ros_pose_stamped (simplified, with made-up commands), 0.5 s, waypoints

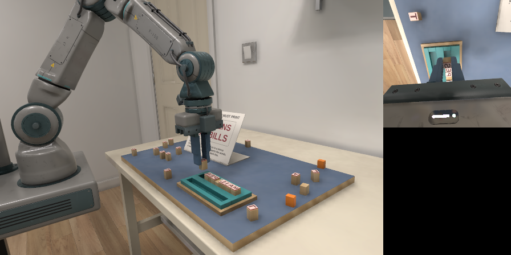R 405 -294 83, 0 1 -100, 100 8 0, 16. Base. Camera 109 -812 299, 46 86 -22, 87 -48 -7
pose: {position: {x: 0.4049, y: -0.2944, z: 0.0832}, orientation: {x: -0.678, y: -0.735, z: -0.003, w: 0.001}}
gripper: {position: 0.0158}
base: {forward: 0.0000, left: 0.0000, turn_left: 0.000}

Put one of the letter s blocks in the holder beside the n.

pose: {position: {x: 0.4049, y: -0.2944, z: 0.0712}, orientation: {x: -0.679, y: -0.734, z: -0.003, w: 0.000}}
gripper: {position: 0.0000}
base: {forward: 0.0002, left: 0.0000, turn_left: 0.000}
